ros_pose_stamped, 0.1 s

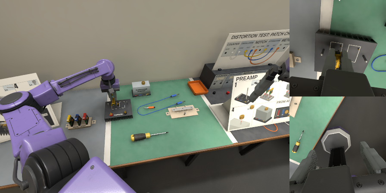R 477 -107 385, 0 0 -100, 0 -100 0, 94. L 418 497 87, -1 0 -100, 70 -71 0, 14. Base. Head 36 46. Camera 116 48 623, 56 41 -72, 59 -81 0
right_pose: {position: {x: 0.4771, y: -0.1070, z: 0.3848}, orientation: {x: 1.000, y: -0.001, z: 0.000, w: 0.000}}
right_gripper: {position: 0.0940}
left_pose: {position: {x: 0.4178, y: 0.4973, z: 0.0871}, orientation: {x: -0.925, y: -0.381, z: 0.002, w: 0.001}}
left_gripper: {position: 0.0138}
base: {forward: 0.0000, left: 0.0000, turn_left: 0.000}
head: {pan: 0.627, tilt: 0.799}

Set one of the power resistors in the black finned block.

right_pose: {position: {x: 0.4770, y: -0.1071, z: 0.3848}, orientation: {x: 1.000, y: -0.001, z: 0.000, w: 0.000}}
left_pose: {position: {x: 0.4173, y: 0.5007, z: 0.0764}, orientation: {x: -0.922, y: -0.387, z: -0.004, w: 0.003}}
left_gripper: {position: 0.0000}
